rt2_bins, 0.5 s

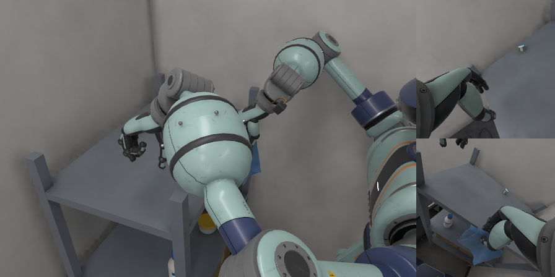R 448 -33 448, -10 0 -99, 99 0 -10, 0, tips 16 43 122, 23 56 125, 5 54 123, -10 43 56. L 606 193 524, 5 -1 -100, -100 5 -5, 53, tips 15 -13 125, 24 -80 125, 6 -81 125, -10 -40 66. Camera 284 659 911, 31 -79 -52, -93 -37 0

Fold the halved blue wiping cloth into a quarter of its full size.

0 128 128 128 128 128 128 255 128 128 128 128 128 128 128 128 128 128 128 128 128 128 128 128 128 128 114 128 128 128 128 128 128 128 128 128 128 128 128
